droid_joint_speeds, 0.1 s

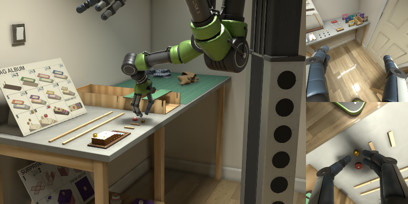R joints 26 -7 84 -34 -96 -60, 315 -401 49, 2 1 -100, 81 59 2, 25, tips 0 -22 145, 12 21 146, -12 20 147. L joints 43 3 142 57 -97 82, 490 418 523, 76 31 -57, 38 -92 1, 126, tips 0 75 145, 12 -74 147, -12 -74 147. Torso joints 824. Base. Camera 447 1435 547, -9 -97 -24, -100 10 0

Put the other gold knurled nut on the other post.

[0.00, 0.00, 0.00, 0.00, 0.00, 0.00, 0.80, 0.000, 0.000, 0.000, 0.000, 0.000, 0.000, 0.000, 0.000, 0.000, 0.00, 0.00, 0.00, 0.00, 0.00, 0.00, 0.00, 0.000, 0.000, 0.000, 0.000, 0.000, 0.000, 0.000, 0.000, 0.000, 0.000, 0.000, 0.000, 0.00]
